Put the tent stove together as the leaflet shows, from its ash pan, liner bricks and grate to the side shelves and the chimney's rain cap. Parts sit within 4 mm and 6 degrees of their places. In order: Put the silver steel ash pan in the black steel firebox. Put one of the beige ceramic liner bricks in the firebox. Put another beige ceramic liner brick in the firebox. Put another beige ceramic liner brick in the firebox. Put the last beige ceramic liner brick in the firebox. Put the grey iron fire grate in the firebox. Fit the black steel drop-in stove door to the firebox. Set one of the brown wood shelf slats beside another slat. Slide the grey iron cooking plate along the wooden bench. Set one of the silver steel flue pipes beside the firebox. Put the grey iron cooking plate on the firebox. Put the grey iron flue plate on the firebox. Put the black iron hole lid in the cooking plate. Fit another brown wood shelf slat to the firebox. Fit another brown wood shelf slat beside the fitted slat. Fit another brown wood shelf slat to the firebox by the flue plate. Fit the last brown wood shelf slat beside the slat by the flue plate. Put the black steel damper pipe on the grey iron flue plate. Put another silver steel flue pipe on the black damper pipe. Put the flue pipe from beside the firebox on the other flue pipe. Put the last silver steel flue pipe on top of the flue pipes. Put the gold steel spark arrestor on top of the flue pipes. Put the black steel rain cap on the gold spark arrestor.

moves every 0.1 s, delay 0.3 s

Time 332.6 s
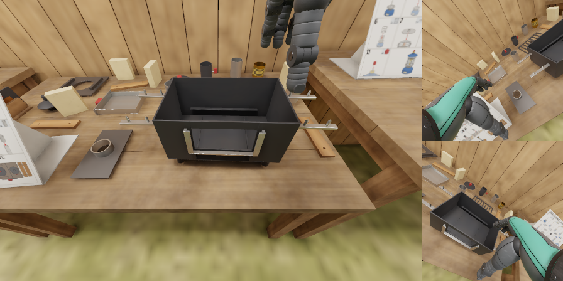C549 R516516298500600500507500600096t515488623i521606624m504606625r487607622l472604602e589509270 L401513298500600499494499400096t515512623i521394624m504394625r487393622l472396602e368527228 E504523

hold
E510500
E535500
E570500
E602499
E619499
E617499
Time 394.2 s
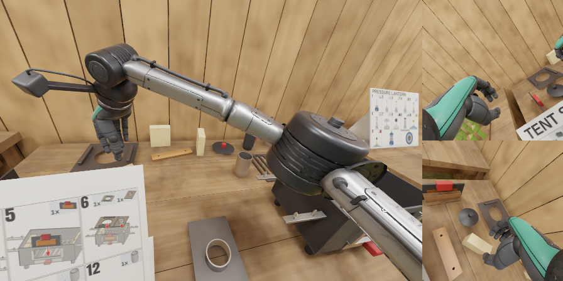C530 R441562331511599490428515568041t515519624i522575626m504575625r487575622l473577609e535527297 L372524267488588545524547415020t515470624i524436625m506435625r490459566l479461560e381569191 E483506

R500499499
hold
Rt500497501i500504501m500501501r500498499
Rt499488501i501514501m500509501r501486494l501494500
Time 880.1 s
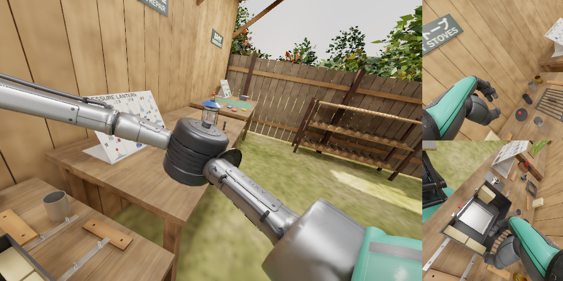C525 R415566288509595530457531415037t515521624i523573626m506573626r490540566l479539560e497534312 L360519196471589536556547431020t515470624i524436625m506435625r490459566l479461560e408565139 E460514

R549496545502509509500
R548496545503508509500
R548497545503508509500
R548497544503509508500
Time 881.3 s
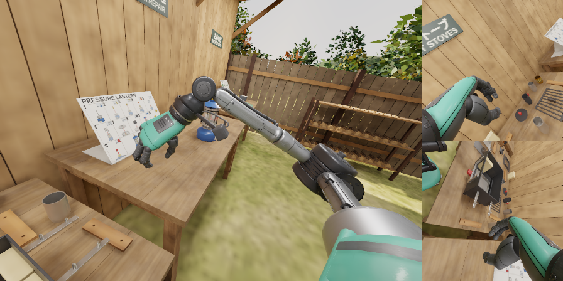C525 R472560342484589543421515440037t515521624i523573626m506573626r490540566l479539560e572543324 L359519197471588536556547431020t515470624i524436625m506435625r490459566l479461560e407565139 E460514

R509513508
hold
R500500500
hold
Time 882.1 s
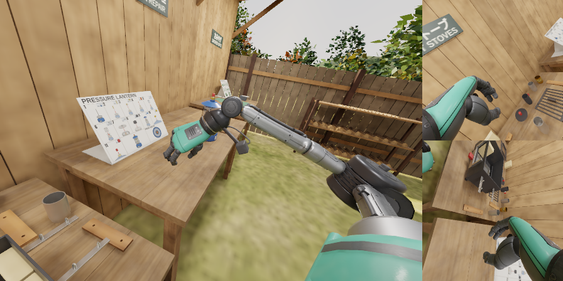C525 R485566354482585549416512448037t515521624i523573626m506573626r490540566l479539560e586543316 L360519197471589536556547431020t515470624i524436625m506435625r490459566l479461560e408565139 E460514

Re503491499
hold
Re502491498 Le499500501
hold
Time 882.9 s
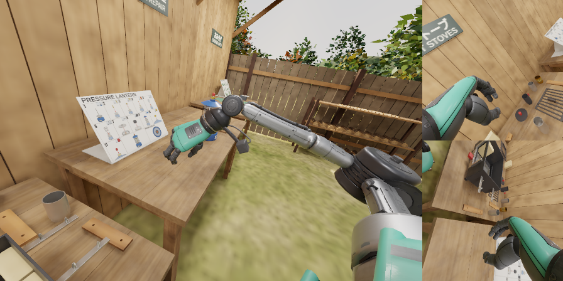C525 R485565353482585549416512448037t515521624i523573626m506573626r490540566l479539560e588537315 L360519196471589536556547431020t515470624i524436625m506435625r490459566l479461560e407565139 E460514

Re501490498 Le500500500
R501501500e500490497
Re501490497
R501500500e501490497
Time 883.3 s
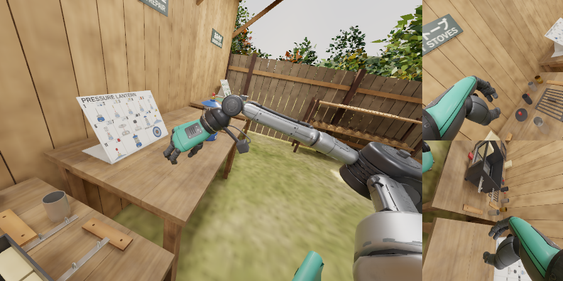C525 R485565353482585549416512448037t515521624i523573626m506573626r490540566l479539560e588534315 L360519196471589536556547431020t515470624i524436625m506435625r490459566l479461560e407565139 E460514

Re500488497
Re500487497
R501500500
hold
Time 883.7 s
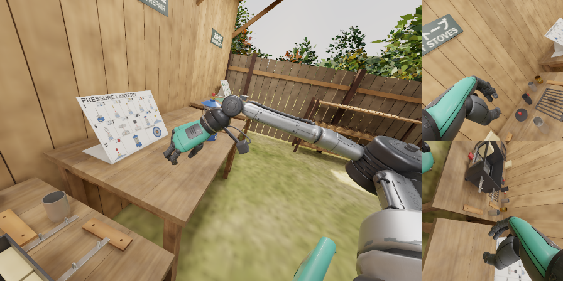C525 R485565353482585549416512448037t515521624i523573626m506573626r490540566l479539560e588530314 L360519197471588536556547431020t515470624i524436625m506435625r490459566l479461560e407565139 E460514

hold
hold
hold
B499504505
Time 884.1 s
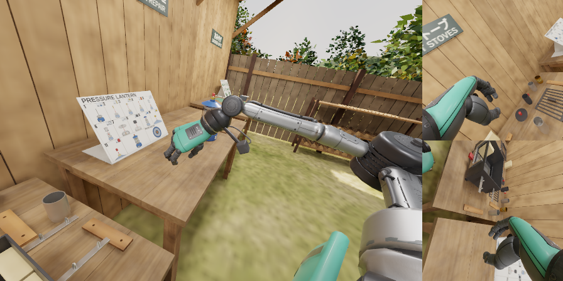C525 R485565353482585549416512448037t515521624i523573626m506573626r490540566l479539560e589527313 L360519197471589536556547431020t515470624i524436625m506435625r490459566l479461560e407565139 E460514

B497512513
B494521523
B491528532
B489535541
B487542548
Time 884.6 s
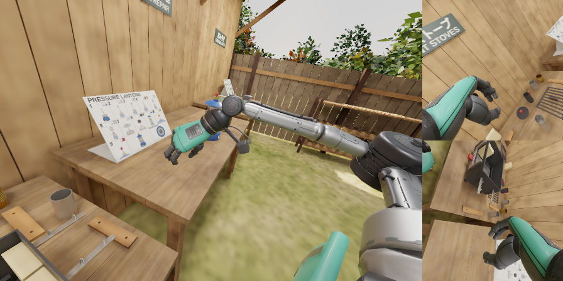C526 R485566353481585549416511448037t515521624i523573626m506573626r490540566l479539560e589527312 L360518197470589536556546431020t515470624i524436625m506435625r490459566l479461560e407565140 E460514

B485547553
R499499499 B483551558
B482553561
B482554562
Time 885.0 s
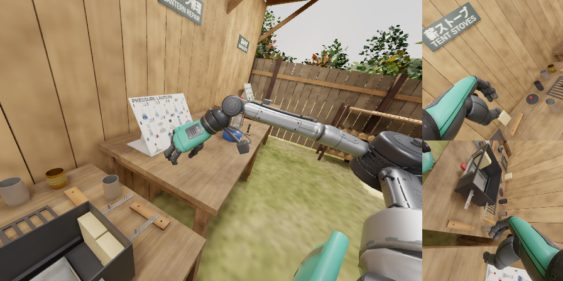C525 R485565353481585549416512448037t515521624i523573626m506573626r490540566l479539560e592527313 L360519197471589536556546431020t515470624i524436625m506435625r490459566l479461560e407565143 E460514

B482553561
B483551558
B485547554
B487542549
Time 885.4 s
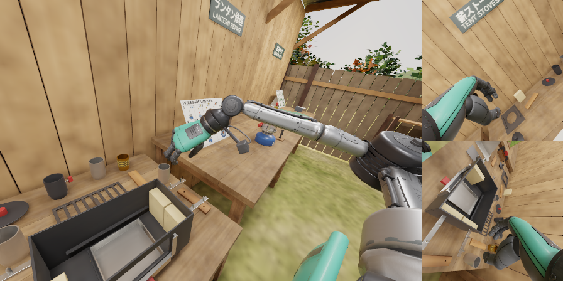C525 R485565354482585549416512448037t515521624i523573626m506573626r490540566l479539560e593527314 L360519196471589536556547431020t515470624i524436625m506435625r490459566l479461560e408565144 E460514

B489536542
B491530533
B493522524
B496513515
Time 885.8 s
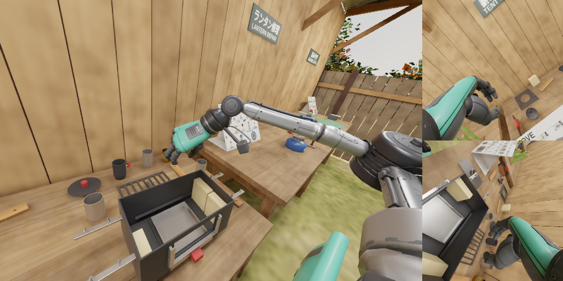C525 R485565354482585549416512448037t515521624i523573626m506573626r490540566l479539560e592527314 L360519196471588536556547432020t515470624i524436625m506435625r490459566l479461560e408565143 E460514

B499506508
B502509510
B505520522
B508533536
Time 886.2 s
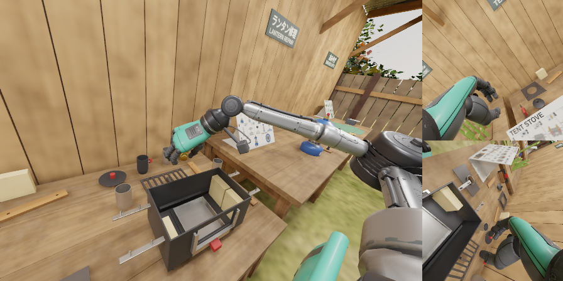C525 R485565354482585550416513448037t515521624i523573626m506573626r490540566l479539560e589527314 L360519196471588537556547432020t515470624i524436625m506435625r490459566l479461560e408565141 E460514

B510544548
B511553558
B512560566
B513564571
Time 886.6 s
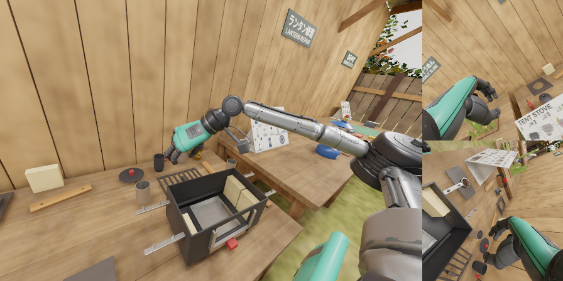C526 R485565353481585549416511448037t515521624i523573626m506573626r490540566l479539560e592527312 L360518197470589536556547431020t515470624i524436625m506435625r490459566l479461560e408565142 E460514

B513567573
B513566572
B512563568
B511557562
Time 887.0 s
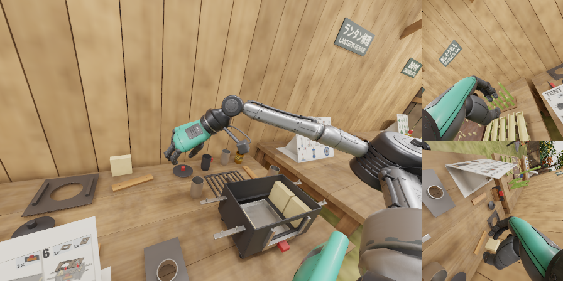C525 R485565353481585549416512448037t515521624i523573626m506573626r490540566l479539560e594527312 L360519197471589536556546431020t515470624i524436625m506435625r490459566l479461560e409565143 E460514

B510549554
B508538542
B506526529
B503513515
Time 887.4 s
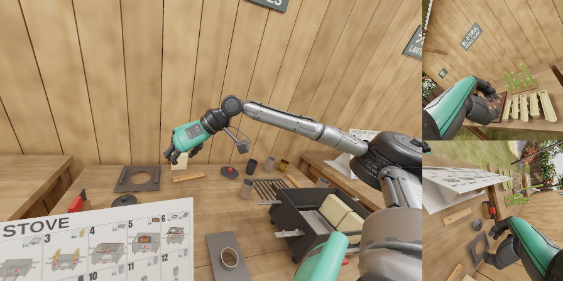C525 R485565354482585549416512448037t515521624i523573626m506573626r490540566l479539560e594527313 L360519196471589536556546431020t515470624i524436625m506435625r490459566l479461560e409565143 E460514

hold
hold
hold
hold
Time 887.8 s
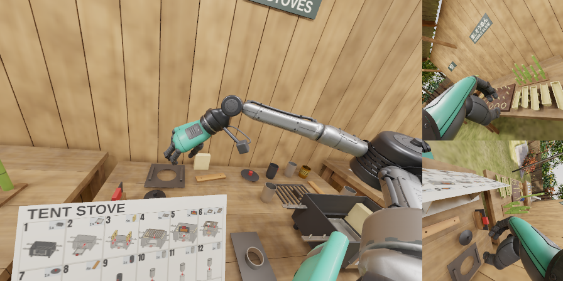C525 R485565354482585549416513448037t515521624i523573626m506573626r490540566l479539560e590527313 L360520196471589536556547432020t515470624i524436625m506435625r490459566l479461560e408565140 E460514

hold
hold
hold
hold
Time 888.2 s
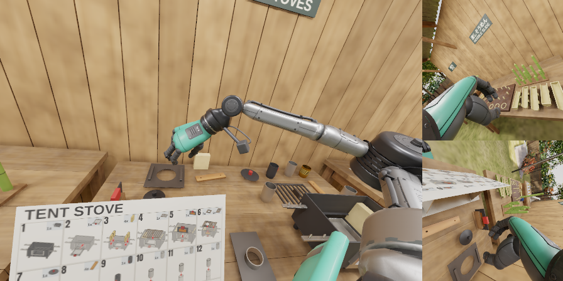C525 R485565354482585549416512448037t515521624i523573626m506573626r490540566l479539560e589527313 L360519197471589536556547431020t515470624i524436625m506435625r490459566l479461560e408565139 E460514

hold
hold
R500501500 L500501500
R499507500e499518504 L499507501e495509507
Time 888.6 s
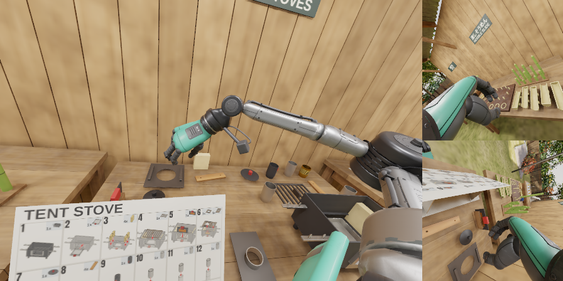C525 R485565353482585549416512448037t515521624i523573626m506573626r490540566l479539560e588527313 L360519197471589536556547431020t515470624i524436625m506435625r490459566l479461560e407565139 E460514

R498517500499500500500e497537508 L499515502e490519513
R499528501e497549509 L498524503499500499500e487528516
R499530502499500499500e498548507 L498529503e488532517
R500528501e498542506 L499529501e489532516
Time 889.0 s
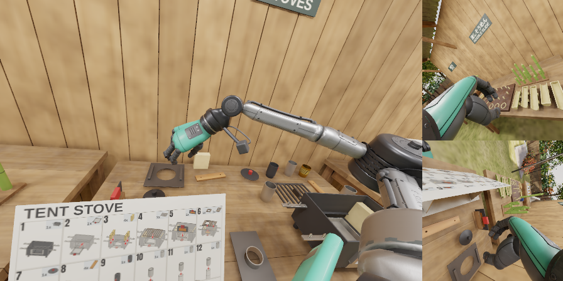C526 R485566353482585549416512448037t515521624i523573626m506573626r490540566l479539560e589527313 L360519196471588536556547431020t515470624i524436625m506435625r490459566l479461560e407565140 E460514

R500524500e498538505 L500525499e490530514
R500520500e499535504 L500521499e489525512
R500521500e499534504 L500521500e489524511
R500520500e499534504 L501522500e488525512
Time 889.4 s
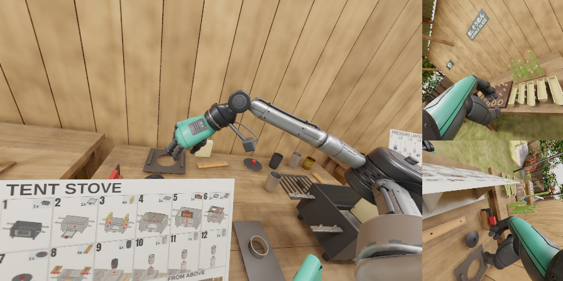C528 R490565348483586548415512448037t515521624i523573626m506573626r490540566l479539560e593533309 L363518193472589536556545430020t515470624i524436625m506435625r490459566l479461560e406564142 E460514

R500519499500500501500e499535504 L502520498e487524513
R501512499501500501500e498533504 L502513497e486517511
R501503498e499521503 L503504497501500501500e489508509
R501497499 L502499497e495502505
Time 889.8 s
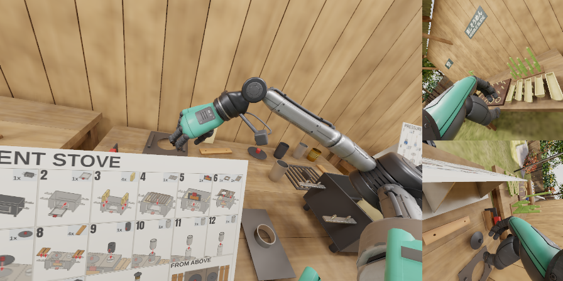C531 R496560342484586549415512450037t515521624i523573626m506573626r490540566l479539560e598533304 L367513189472589536555545430020t515470624i524436625m506435625r490459566l479461560e405561142 E460514

Le499499502
hold
R500502500500500500500
hold
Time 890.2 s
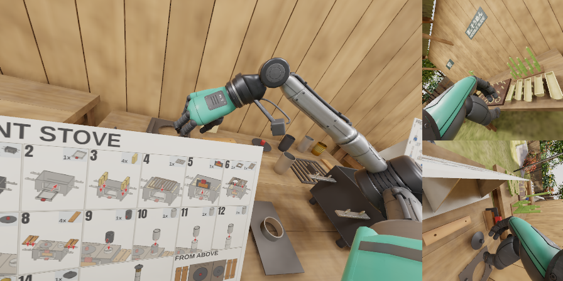C533 R500553338483585550414512450037t515521624i523573626m506573626r490540566l479539560e601534301 L370507185472588537553547430020t515470624i524436625m506435625r490459566l479461560e402558143 E460514

R502501509501501501500
R505501521502502502500
R508503534502503503500
R510504542503504504500
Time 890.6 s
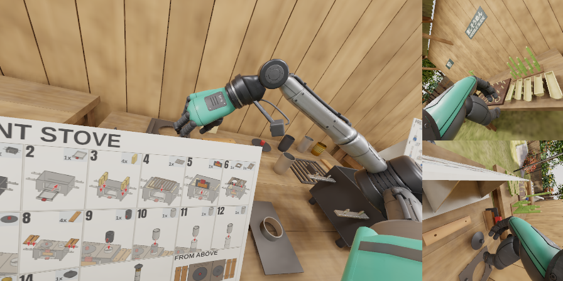C533 R500553339483585550414512451037t515521624i523573626m506573626r490540566l479539560e601534301 L370507186472588537554547430020t515470624i524436625m506435625r490459566l479461560e402558143 E460514

R511505549504505504500
R513504555505506505500
R513504558505506505500
R513504559505506505500
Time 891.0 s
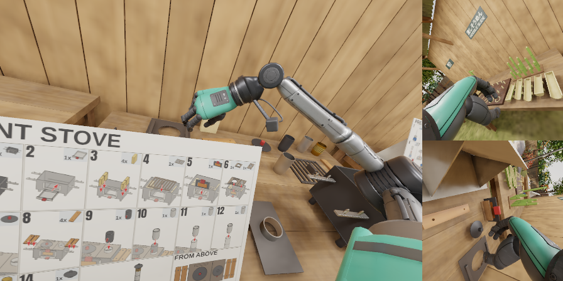C533 R503554353482582554411510455037t515521624i523573626m506573626r490540566l479539560e601534301 L370507186472588537554547430020t515470624i524436625m506435625r490459566l479461560e402558144 E460514

R513505559506507505500
R513505560506507504500
R513504560507506504500
R513504560507506504500
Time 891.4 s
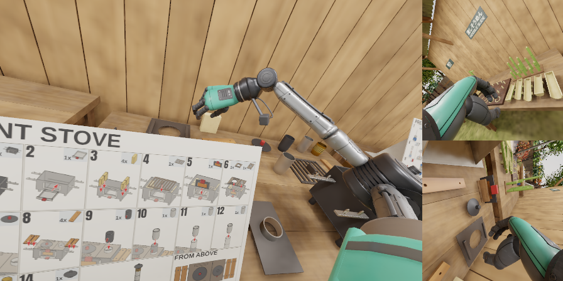C533 R509556377481578560407506463037t515521624i523573626m506573626r490540566l479539560e597536304 L370507186472588537554547430020t515470624i524436625m506435625r490459566l479461560e402558144 E460514

R513504559507507504500
R512505557506507504500
R511507552506506504500
R509511546506505503500
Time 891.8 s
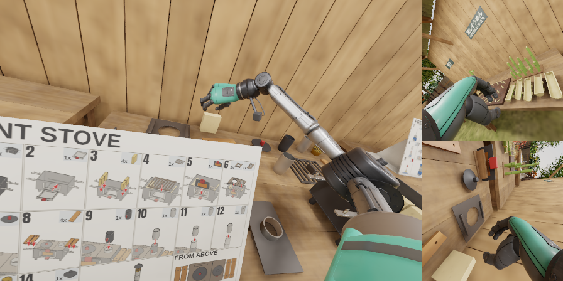C533 R515557402483571568404503472037t515521624i523573626m506573626r490540566l479539560e590539310 L370507186472588537554547430020t515470624i524436625m506435625r490459566l479461560e402558144 E460514

R507515535505504502500
R505519525504503501500
R503515514
R501507506
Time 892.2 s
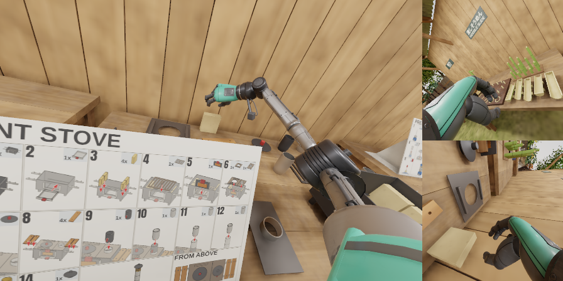C533 R520561423485566574402500480037t515521624i523573626m506573626r490540566l479539560e577542317 L370507186472588537554547430020t515470624i524436625m506435625r490459566l479461560e402558144 E460514

hold
hold
R500501500t500499500i501501499m501501499
R501504500t500494500i501507499m501507499
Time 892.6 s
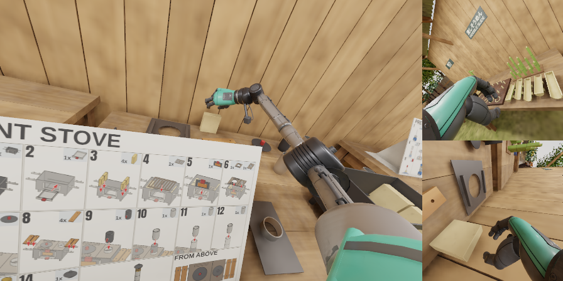C533 R521566428486564576402500482037t515521624i523573626m506573626r490540566l479539560e570544319 L370507186472588537554547430020t515470624i524436625m506435625r490459566l479461560e402558144 E460514

R501505500t500488500i500512500m500512500
R501504500t500484500i500516500m500516500
R501504500t500482500i500517500m500517500
R501504500t500482500i500517500m500518500
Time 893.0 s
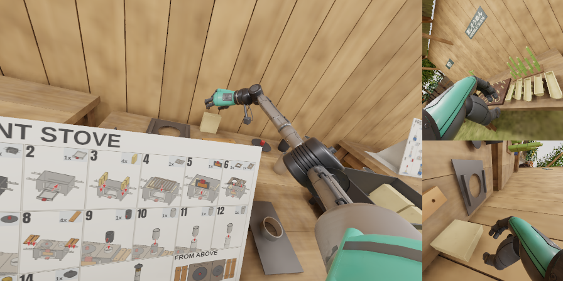C533 R521567428486564576402500482044t515517624i524577625m507577625r490540566l479539560e570544319 L370507186472588537554547430020t515470624i524436625m506435625r490459566l479461560e402558144 E460514

R502504500t500484499i500513500m500516500
R502504500
R501505500i500504499
R501505500
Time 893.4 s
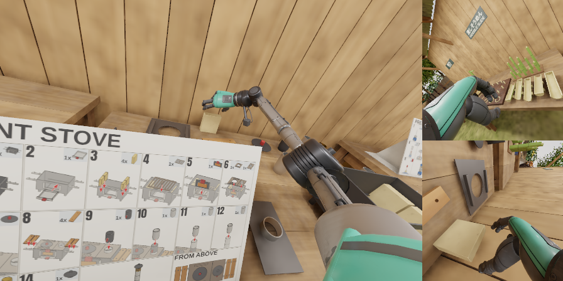C533 R521569428486564576402500482090t515495625i524599625m506599626r490540566l479539560e570545319 L370507186472588537554547430020t515470624i524436625m506435625r490459566l479461560e402558144 E460514

R501504500t500499500m500501500
R502506500
R501515499
R501524499
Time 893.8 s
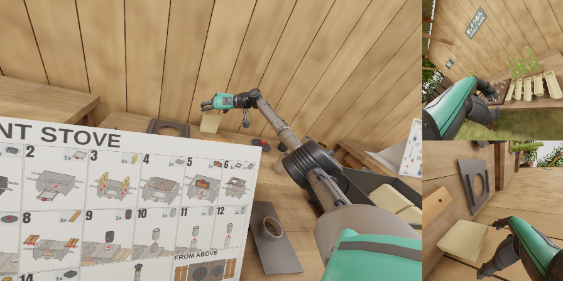C533 R522571428486564576402500482096t515488623i524605624m507606625r490540566l479539560e570546318 L370507186472588537554547430020t515470624i524436625m506435625r490459566l479461560e402558144 E460514

R501524500
R500517500e499503499
R500508500
hold
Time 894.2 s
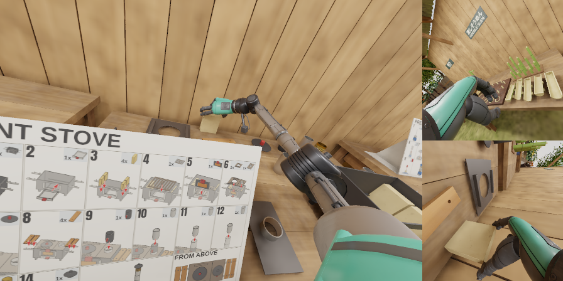C533 R522578428486564576402500482096t515488623i524606624m507606625r490540566l479539560e571548318 L370507186472588537554547430020t515470624i524436625m506435625r490459566l479461560e402558144 E460514

hold
hold
hold
hold
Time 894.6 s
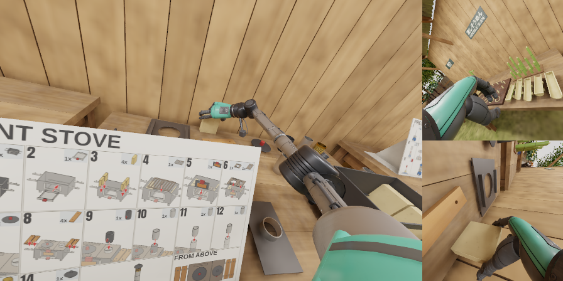C533 R522582429486564576402500482096t515487623i524606624m507606625r490540566l479539560e570549318 L369508186472588537554547430020t515470624i524436625m506435625r490459566l479461560e402558144 E460514

Re502493501
Rt500501500 L500499500
Re503489501
Rt500502501
Re502490501
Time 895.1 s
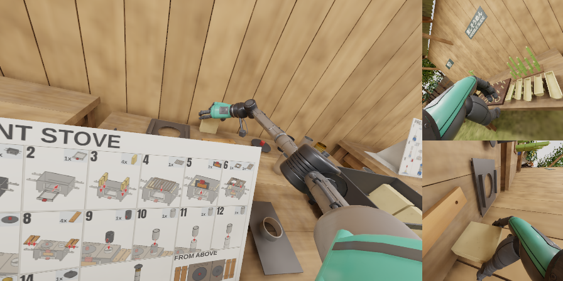C533 R522582428486564576402500482096t515487623i524606624m507606625r490540566l479539560e570548318 L370507186472588537554547430020t515470624i524436625m506435625r490459566l479461560e402558144 E460514

hold
hold
hold
Rt500502501i499496502m500498500
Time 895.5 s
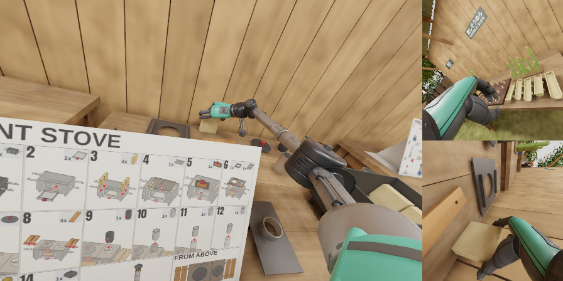C533 R522582428486564576402500482096t515488623i524606624m507606625r490540566l479539560e571545318 L370507186472588537554547430020t515470624i524436625m506435625r490459566l479461560e402558144 E460514

R501499500m500495500
Rt500501500i500497501
Rt500499500i500501500m500495500
R501499499m500495500
R501499499500501500500m500495500
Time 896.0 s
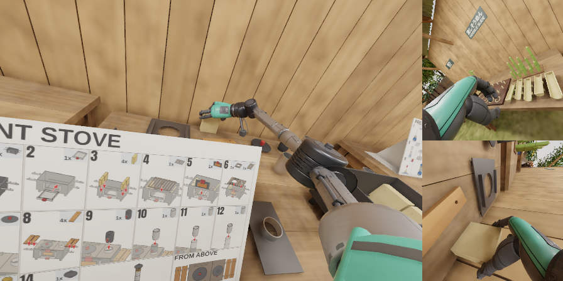C533 R522581428486564576402500482096t516489623i523604625m506603625r490540566l479539560e572544318 L370507186472588537554547430020t515470624i524436625m506435625r490459566l479461560e402558144 E460514

Rm500495500
R500499500m500495500
R500497500t500512503i500494502m500497500
R500493500t500529505i500486504m500490500r500500498l500500498
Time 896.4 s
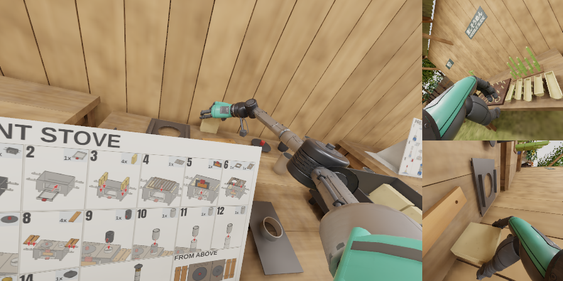C533 R522581428486564576402500483096t516488623i524605624m506597625r490540566l479539560e572544318 L370507186472588537554547430020t515470624i524436625m506435625r490459566l479461560e402558144 E460514

R500486500t500543502i499479504m499482499r500500497l500500497
R501479499t500543500i499477503m499477497l501500497
R505475493t500538499i498478503m500474496r500500497l501501497
R512476485i498478503r500500497
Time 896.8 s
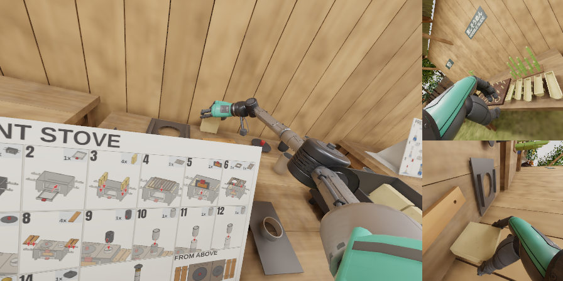C533 R523580428487564576402500483090t516495625i524603625m507597626r490540565l479539558e572543318 L370507186472588537554547430020t515470624i524436625m506435625r490459566l479461560e402558143 E460514

R523481475500502500500m500474497l500500498
R531487465t499536499r500500497l500500498
R539494456500503501500
R543498452500503501500r500501497l500501498
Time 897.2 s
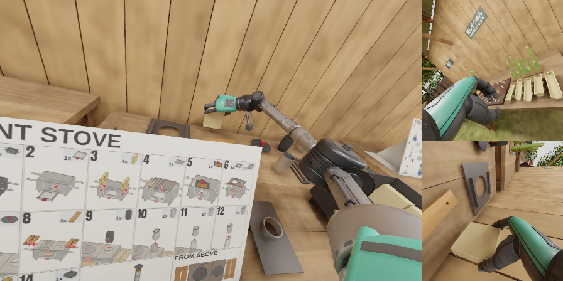C533 R526571424487564576401500483084t517500626i524599626m506597625r490540561l479540555e578540316 L370507186472588537554547430020t515470624i524436625m506435625r490459566l479461560e402558143 E460514

R544501450499503501500
R543502451499502501500e541488451
R539506455499502500500r499501499l500501499
R534511461499502501500
